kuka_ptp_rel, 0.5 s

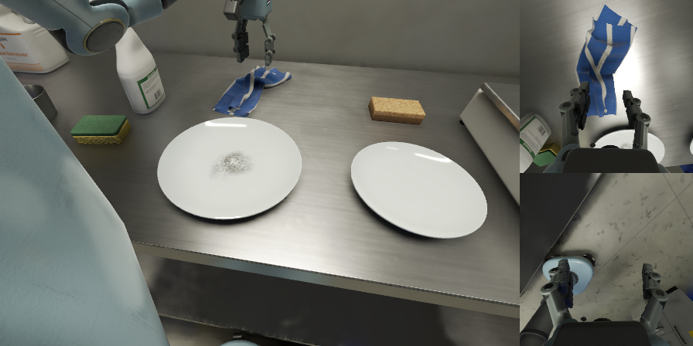R joints 22 20 71 19 -94 -7, 485 -406 839, 0 0 -100, 0 -100 0, 104. L joints 23 47 80 42 -101 20, 462 568 993, 7 5 -100, 48 -88 -1, 55. Torso joints 562. Camera 117 65 1240, 39 55 -73, 82 -58 0

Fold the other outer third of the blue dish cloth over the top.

R: PTP_REL {A1 -0.07, A2 0.02, A3 0.13, A4 0.02, A5 -0.04, A6 0.04}
L: PTP_REL {A1 4.37, A2 -5.72, A3 -7.04, A4 -8.68, A5 14.00, A6 -17.54}
L: GRIP(13.2)
